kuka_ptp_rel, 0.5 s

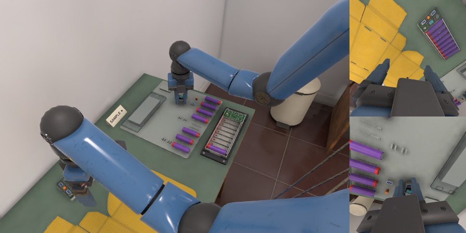R joints 19 16 79 0 -95 -131, 512 -366 24, 0 0 -100, 93 37 0, 21. L joints -12 27 86 0 -112 32, 571 110 148, 0 0 -100, 33 -94 0, 94. Torso joints 689. Camera 261 310 717, 26 -62 -74, -93 -35 -3

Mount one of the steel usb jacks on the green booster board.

R: PTP_REL {A1 0.00, A2 0.08, A3 -0.66, A4 0.01, A5 0.57, A6 0.00}
R: GRIP(9.6)
